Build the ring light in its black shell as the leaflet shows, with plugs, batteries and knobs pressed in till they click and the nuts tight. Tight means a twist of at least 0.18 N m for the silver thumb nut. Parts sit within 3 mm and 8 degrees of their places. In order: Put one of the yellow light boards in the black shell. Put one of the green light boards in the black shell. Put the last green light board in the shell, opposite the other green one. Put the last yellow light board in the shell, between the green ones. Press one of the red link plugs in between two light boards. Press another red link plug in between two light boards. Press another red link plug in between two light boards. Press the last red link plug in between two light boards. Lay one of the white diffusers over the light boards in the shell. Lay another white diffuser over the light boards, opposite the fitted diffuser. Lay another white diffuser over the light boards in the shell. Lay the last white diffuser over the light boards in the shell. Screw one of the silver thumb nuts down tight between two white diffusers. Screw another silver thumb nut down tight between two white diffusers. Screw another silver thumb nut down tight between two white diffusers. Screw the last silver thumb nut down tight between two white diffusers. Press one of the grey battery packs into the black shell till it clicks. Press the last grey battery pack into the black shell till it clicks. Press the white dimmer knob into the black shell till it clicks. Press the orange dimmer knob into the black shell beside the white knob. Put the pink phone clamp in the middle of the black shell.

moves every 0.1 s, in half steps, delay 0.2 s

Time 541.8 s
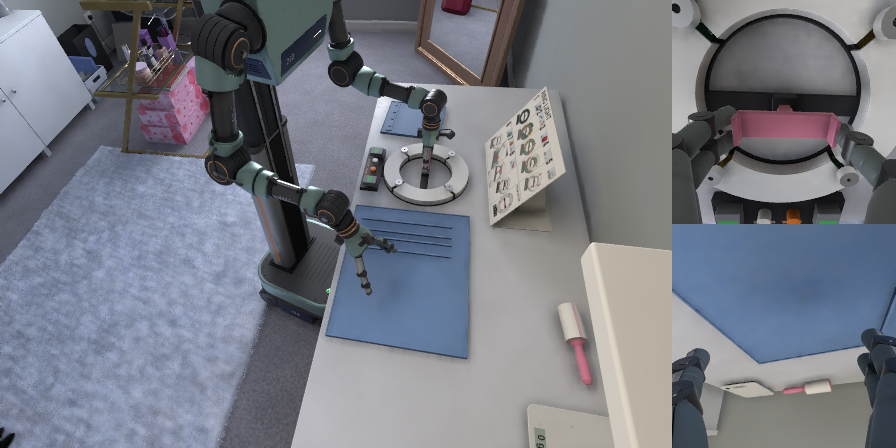C550 R508743410548583474548500588126t500425646i512574647m488574647e410683462 L559759533498600497477497403082t500552646i512452647m488452646e491685572

L499510502
L497508501
L497508501
L497506501
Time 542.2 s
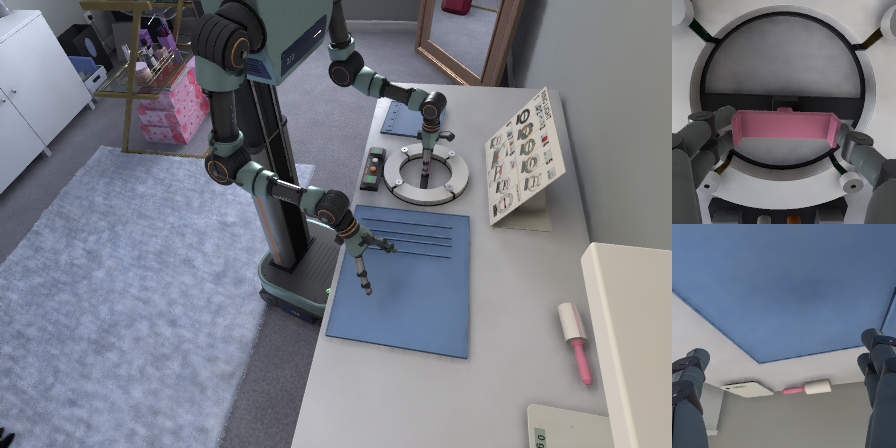C550 R508743410548583474548500588126t500425646i512574647m488574647e410683462 L559762533498600497477496403082t500552646i512452647m488452646e492685572

L499498502
hold
hold
hold
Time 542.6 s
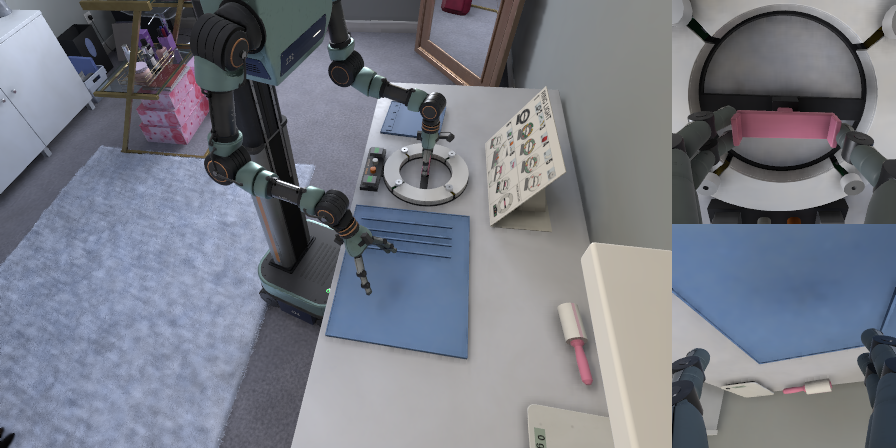C550 R508743410548583474548500588126t500425646i512574647m488574647e410683462 L559762533498600497477496403082t500552646i512452646m488452646e492685572

hold
hold
Lt500486500i500510500m500511500
Lt500495500i500504500m500504500
L497498501t500501500i500499500m500499500
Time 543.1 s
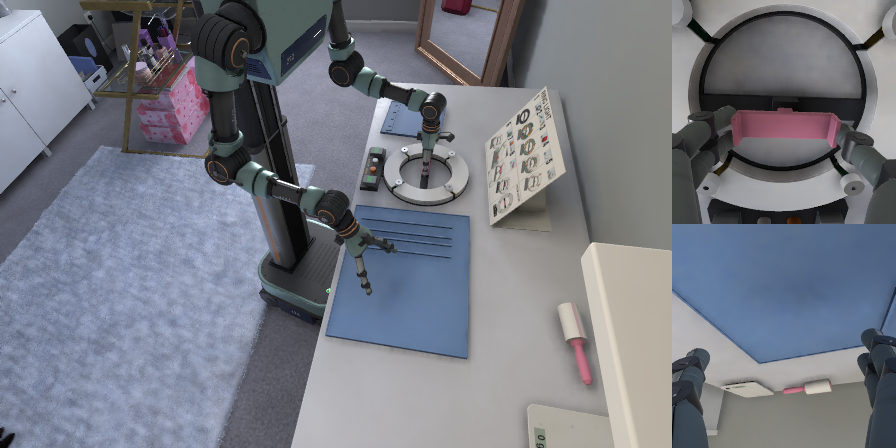C550 R508743410548583474548500588126t500425646i512574647m488574647e410683462 L559762534498600497477496403085t500554645i512451646m488451646e492685572

Lt500502500i500498500m500498500
Lt500503500i500497500m500497500
Lt500504500i500496500m500496500
Lt500508500i500491500m500490500
Lt500505500m500492500
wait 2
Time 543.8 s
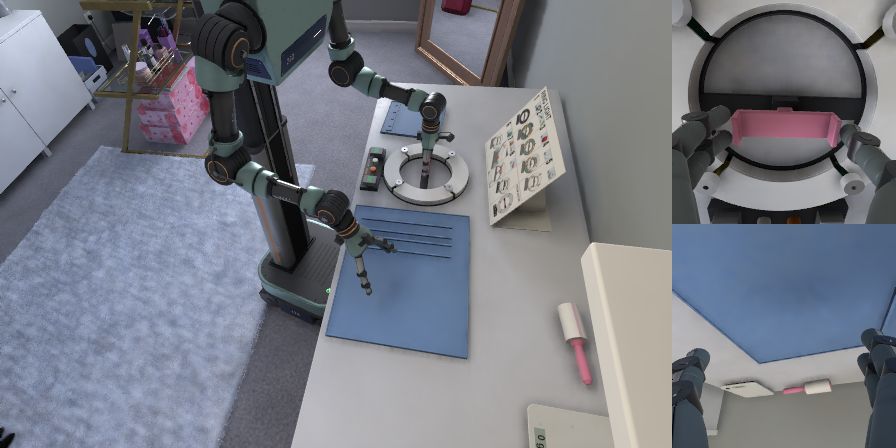C550 R508743410548583474548500588126t500425646i512574647m488574647e410683462 L559762533498600497477496403101t500561645i512443647m488443646e492685572

hold
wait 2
L499492502
L499482502
L499462502
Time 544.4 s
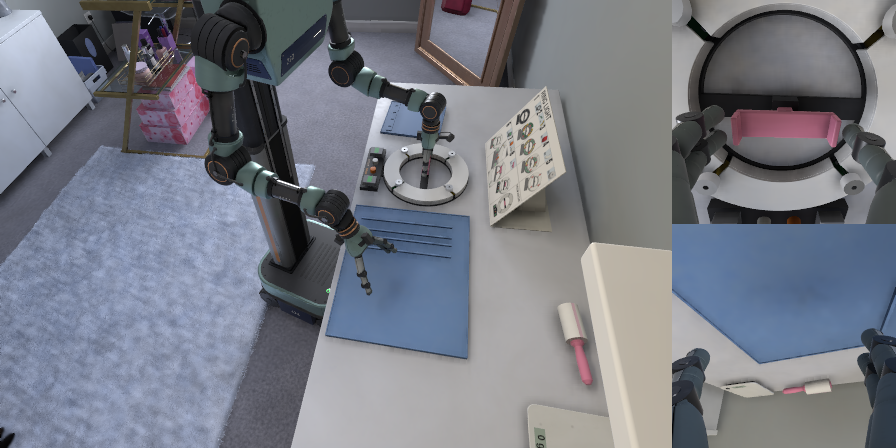C550 R508743410548583474548500588126t500425646i512574647m488574647e410683462 L559761533498600497477496403102t500561645i512441646m488441646e492685572

L499444502
L500420500
L495406504
L481410526502498501500t500499500
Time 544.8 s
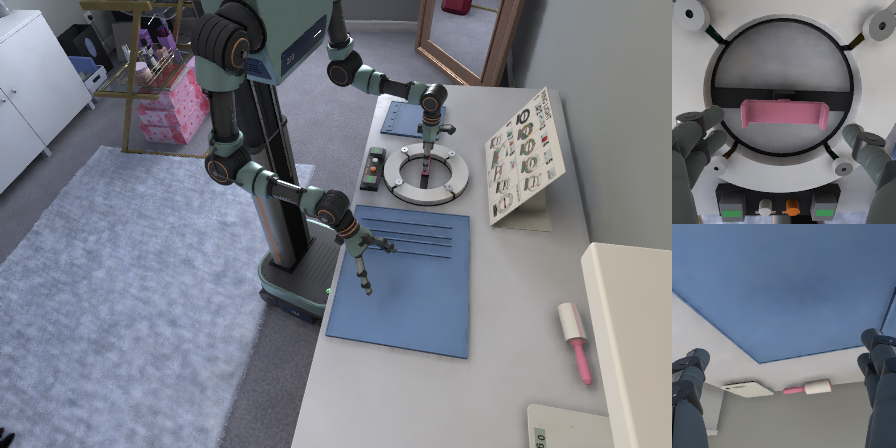C550 R508743410548583474548500588126t500425646i512574647m488574647e410683462 L559749533498600496477496403102t500561645i512441646m488441646e490685573

L464428551503496499500
L447456574503496499500
L436482588503498499500
L442498582503500499500
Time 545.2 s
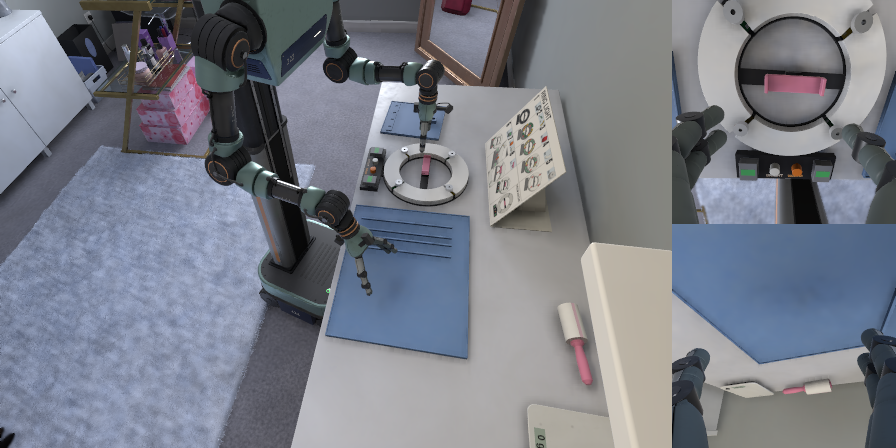C550 R508743410548583474548500588126t500425646i512574647m488574647e410683462 L552734543499600498479498402101t500560645i512441646m488441646e484684584

L452500567503502499500
L468500546502504501500
L477500531502504501500
L487500516
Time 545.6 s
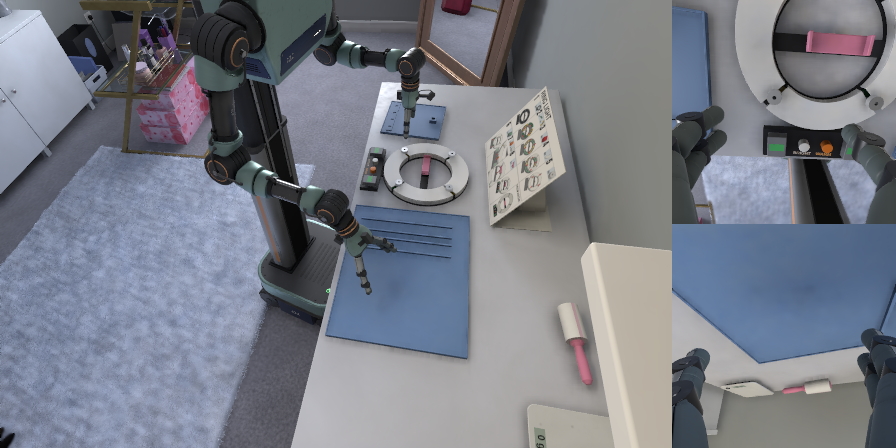C550 R508743410548583474548500588126t500425646i512574647m488574647e410683461 L542734558500600499478499403101t500560645i512441646m488441646e478679604

hold
hold
hold
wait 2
L500498500
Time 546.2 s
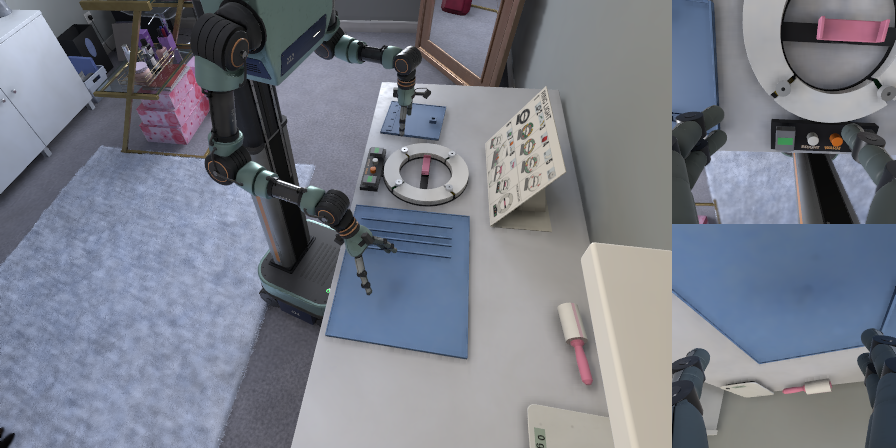C550 R508743410548583474548500588126t500425646i512574647m488574647e410683461 L541734559500600500477500403101t500560645i512441646m488441646e477678607

hold
hold
hold
hold
hold
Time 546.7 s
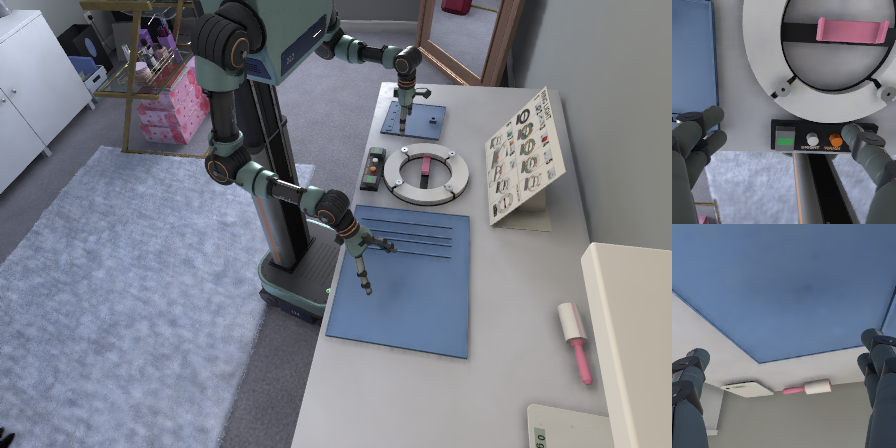C550 R508743410548583474548500588126t500425646i512574647m488574647e410683462 L541734559500600500477500403101t500560645i512441646m488441646e477678606

hold
hold
hold
hold
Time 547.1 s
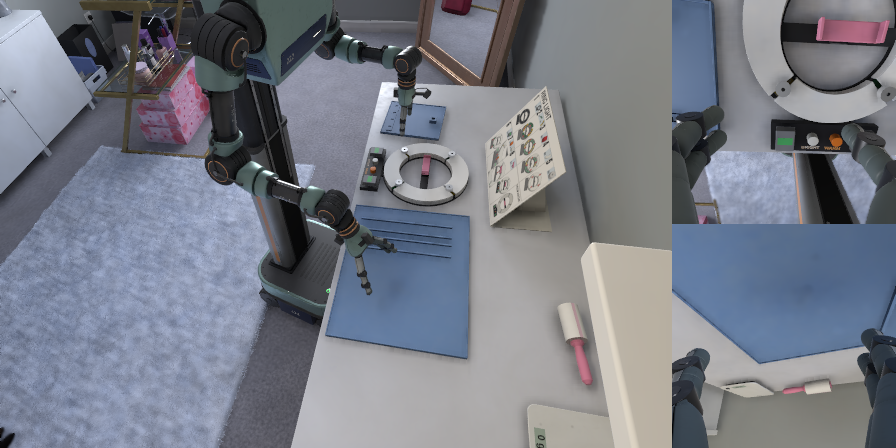C550 R508743410548583474548500588126t500425646i512574647m488574647e410683462 L541734559500600500477500403101t500560645i512441646m488441646e477678606

done
